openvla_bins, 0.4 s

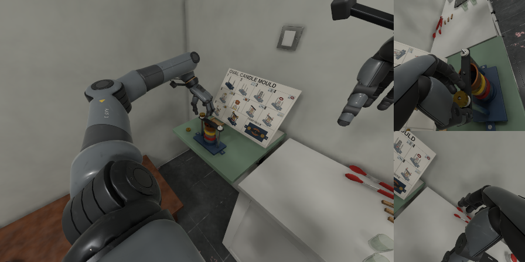R 305 -45 290, 0 78 63, 77 -40 49, 96, tips 17 -13 122, 29 106 124, 6 107 125, -18 107 121. L 24 -84 723, -1 77 63, -90 -28 34, 38, tips 17 -20 123, 26 -73 125, 6 -74 125, -13 -41 66. Camera 542, 0 -78 -63

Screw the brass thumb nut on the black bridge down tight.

128 128 128 128 128 128 255 128 128 128 128 128 128 128 128 128 128 128 128 128 128 129 129 36 54 101 128 128 128 128 128 128 128 128 128 128 128 128
